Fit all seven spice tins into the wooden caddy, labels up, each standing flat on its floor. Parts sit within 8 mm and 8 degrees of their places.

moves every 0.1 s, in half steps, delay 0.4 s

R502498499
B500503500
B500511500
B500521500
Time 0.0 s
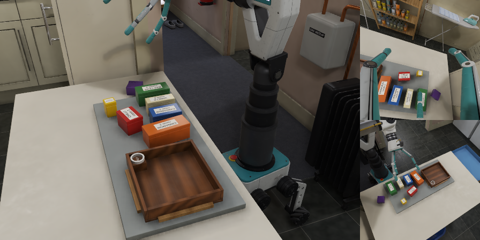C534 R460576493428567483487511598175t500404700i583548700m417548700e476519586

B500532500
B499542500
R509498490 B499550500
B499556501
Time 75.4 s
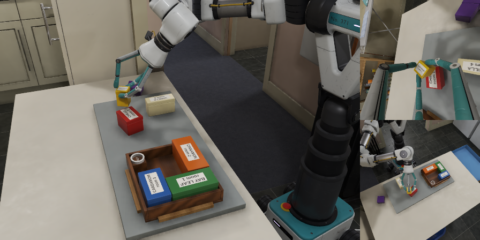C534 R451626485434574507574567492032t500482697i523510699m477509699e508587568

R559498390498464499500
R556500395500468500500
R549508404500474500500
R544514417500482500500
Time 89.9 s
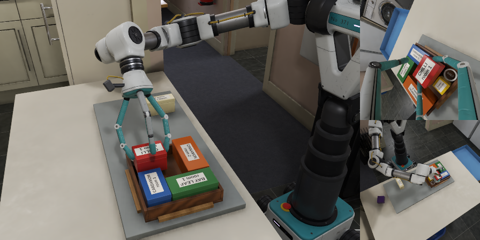C534 R478631417521576438476566572080t500457699i542523700m458523700e503597539

R502522501i452494489
R502516499
R502508499
hold
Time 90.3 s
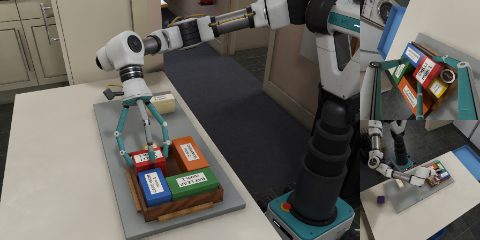C534 R477638418521575438476566572080t500457699i542523700m458524700e504599540

hold
Ri452494489m548494489
Rt500495500i455497490m545496490
R502498499t500490500i460500492m540500492
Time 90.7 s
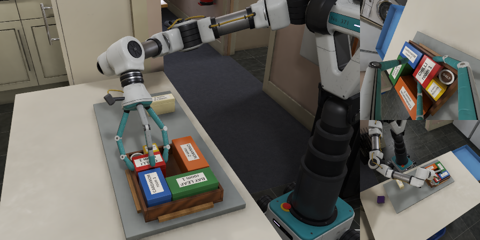C534 R477641418521575438476566571080t500457699i542523700m458523700e504601540

R503496497t500485500i465504494m534503494
R503496497i467504494m533504494
R503496497i468503495m531503495
R502498499500500500500t500499500i470502496m530502496
Ri471501496m528502496
Ri473501496m527501496
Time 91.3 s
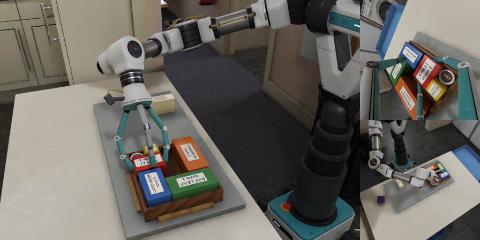C534 R477641417521575438476566571088t500447699i542525700m458525700e504601539

Ri475501497m525501497
Ri476500497m524501497
Ri478500497m522501497
Ri479500498m520500498
Ri481500498m519500498
Ri482500498m517500498
Ri484500498m516501499
Ri485500498m514501499
Rt500501500i486499499m514500499
Rt500496500i492502500m507503500
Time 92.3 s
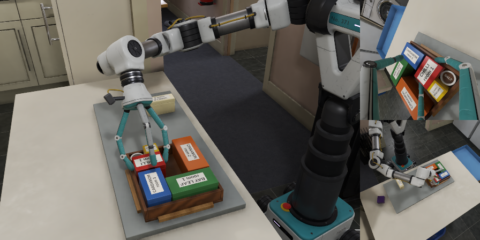C534 R477640417521575438476566571095t500441699i543530700m457529699e504600539

Ri494502500m505503500
Ri496503500m503503500
Ri498503500m501503500
Ri500503500m499503500
Ri502503500m498502500
Ri505503500m496501500
Ri507504500m495501500
Ri508504500m493499500
Ri509505500m494498500
Ri509505500
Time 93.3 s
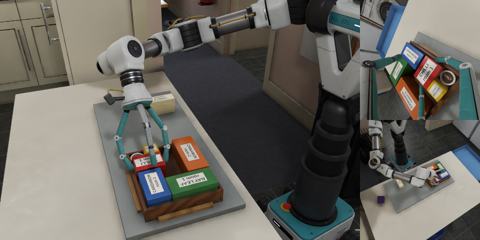C534 R477640417521575438476566571101t500438699i544530700m455533700e504601539

Ri508504500
Ri502499500
Ri499497500
hold
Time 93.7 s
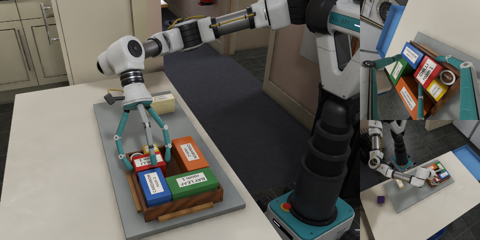C534 R477640417521575438476566571108t500438699i549530700m448532700e504601539

hold
hold
R504476499t500495500i504502500m495503500
R505458505t500492500i506504500m493504500
R504444532503500503500i506503500
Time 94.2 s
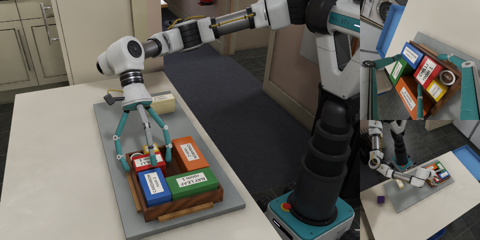C534 R477641417521575438476566571112t500438699i554532700m446531700e504601539

R505446564507500504500
R506458597509500507500
R509476619511502507500
R508488629511502507500
R508490631512500508500
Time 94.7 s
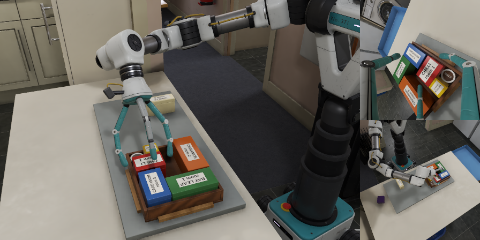C534 R477637417521575438476566571124t500431699i559534700m441534700e503598540

R508490629513500506500
R508490629513500506500
R508490629515500504500
R506490628515498504500
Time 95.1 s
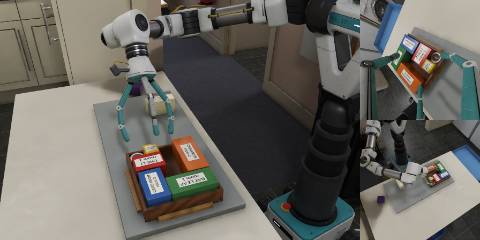C534 R477630438517580442474560575127t500430699i560535700m440535700e506594556

R506490628516498502500
R506492628516500502500
R507492624514500502500
R507492616514498502500
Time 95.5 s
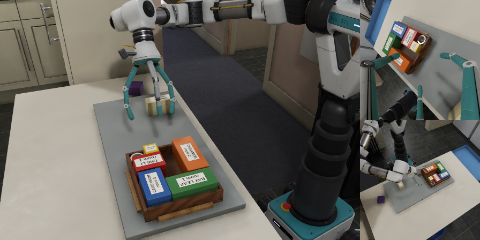C534 R478629461513585448472553580127t500430699i560535700m440535700e512590574

R506492599513498499500
R505492580512498501500
R505494557508500500500
R504496538506500500500
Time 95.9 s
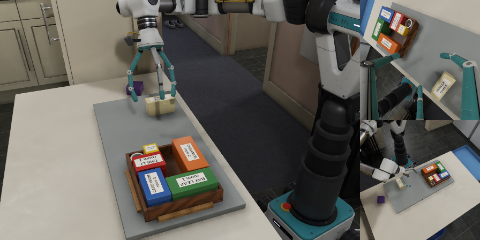C534 R478629484511589456471546584127t500430699i560535700m440535700e519585588

R504498522
hold
hold
R502496499
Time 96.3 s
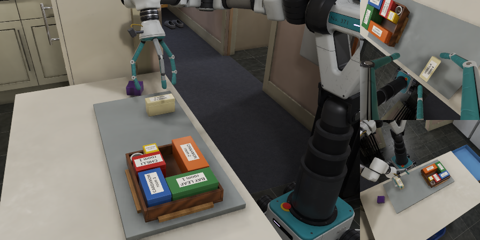C534 R479628500511592462470540587127t500430699i560535700m440535700e525581596

hold
hold
hold
R506512493
R509528490
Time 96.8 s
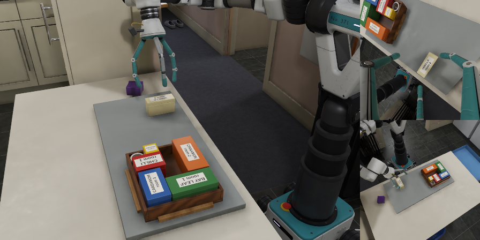C534 R479628503512592463470539587127t500430699i560535700m440535700e526581597

R511544484500498500500
R512550480
R512550480
R511546482
R508534486500500500500e500504500
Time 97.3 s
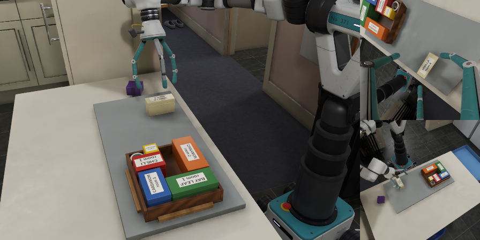C534 R479630503512592463470539587127t500430699i560535700m440535700e526581597

R508524488
hold
hold
hold
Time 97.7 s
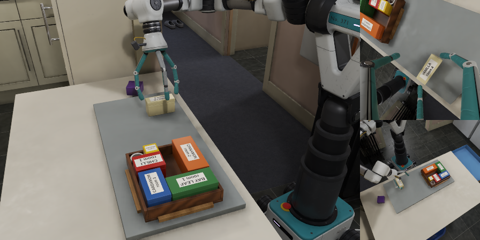C534 R481638500512592463469539587127t500430699i560535700m440535700e526583596

R502498499
hold
hold
R502498501t500506500i495498500m504498500
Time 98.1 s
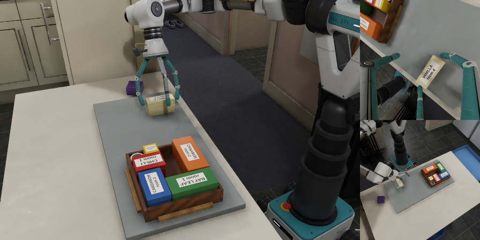C534 R481642498512592463470539587127t500430699i560535700m440535700e526584596

Rt500511500i491495500m509495500
R501498502t500512500i490494500m509494500
R501498502t500505500i491495500m509494500
R501498502t500502500i495498500m504498500
R501498502t500505500i490495500m510496500
R503498503i490495500m510496500
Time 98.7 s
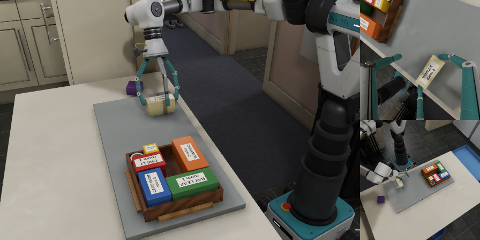C534 R481643498512592463469539587113t500438699i555532700m445532700e526584596

R503498503
Ri490497500
R502498501
hold
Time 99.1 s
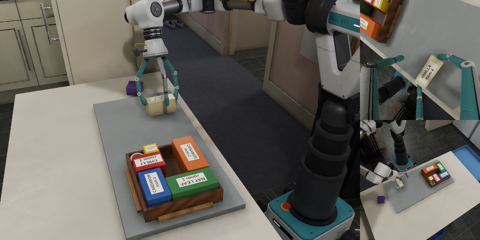C534 R481643499512592463469539587105t500444699i553529699m446529700e526584596

R502498499
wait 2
R503476497500502500500
R504456493500506500500
R504442476500516500500
R507444460500528500500
R509458446500540500500
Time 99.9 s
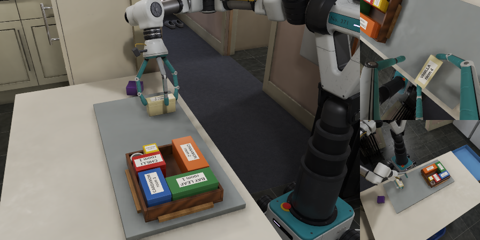C534 R481643499512592463470539587103t500446699i553527700m446527700e526583596

R508472440500546500500
R511482437500548500500
R510484434500548500500
R509484436500548500500
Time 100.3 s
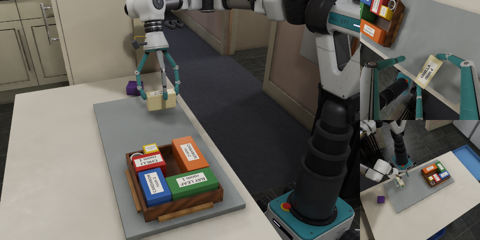C534 R481636496509592462477539589103t500446699i553527700m446527700e525582595

R509484436500548500500
R509484436500548500500
R510486434500548500500
R510486434499548502500
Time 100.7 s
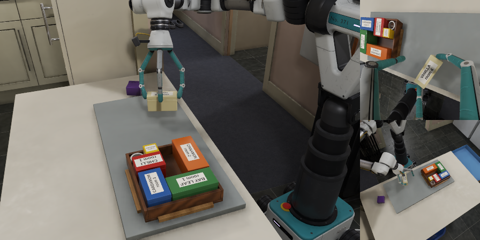C534 R482632485499592461503539592103t500446699i553527700m446527700e522583591

R510484434499548502500e465494440
R510484434500548500500
R510484434500548500500
R510486434500548500500
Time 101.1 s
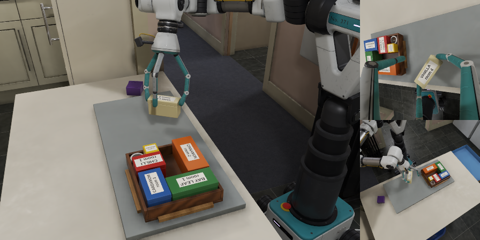C534 R482630474488592463530539587103t500446699i553527700m446527700e516584583

R508484434500548500500
R508484434500548500500
R508484434502548501500
R510484434502548501500
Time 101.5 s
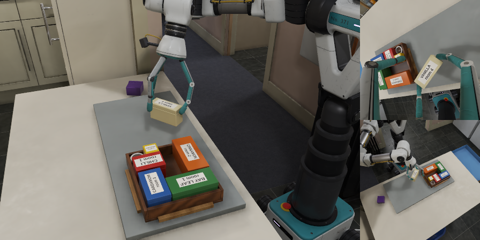C534 R482628463478592468554539575103t500446699i553527700m446527700e509583571

R510484432499546502500
R509488430499542502500
R508492425499536502500
R507498423500526500500
